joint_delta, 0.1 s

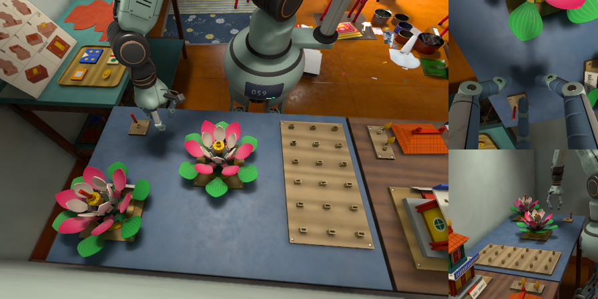R joints 48 27 114 12 35 -12, 284 -333 131, 0 2 -100, 70 -71 -1, 41, tips 0 -29 146, 24 15 147, -25 14 147. Torso joints 280. Base. Camera 687 -99 652, -50 -5 -86, -7 100 -1

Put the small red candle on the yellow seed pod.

R549542463494492459499t500500500i500500500m500500500 B500500500
